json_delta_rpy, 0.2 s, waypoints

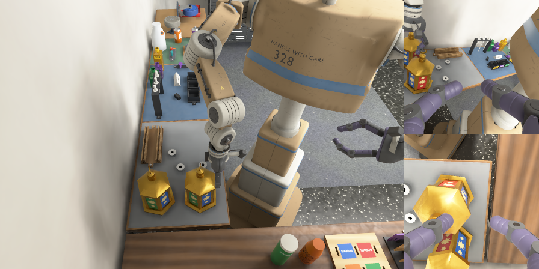R 462 -99 290, -1 -1 -100, 82 57 -1, 40, tips 0 -28 146, 0 28 146. L 289 187 513, -10 -93 -35, -92 -5 39, 20, tips 0 18 146, 0 -18 146. Base. Camera 886 114 1074, -54 -35 -77, -53 85 0

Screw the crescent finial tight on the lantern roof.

{"right": {"position": {"x": 4.2, "y": 9.9, "z": 0.1}, "rotation": {"roll": 0.1, "pitch": -0.3, "yaw": 0.0}, "thumb": {"thumb_x": 0.0, "thumb_y": -0.4, "thumb_z": 0.0}, "index": {"index_x": 0.0, "index_y": -0.1, "index_z": -0.1}}, "left": {"position": {"x": -0.3, "y": -1.2, "z": 0.4}, "grip": 0.15, "thumb": {"thumb_x": 0.0, "thumb_y": 0.6, "thumb_z": -0.1}, "index": {"index_x": 0.0, "index_y": -0.6, "index_z": 0.2}}, "base": {"forward": 0.0, "left": -0.1, "turn_left": 0.0}}
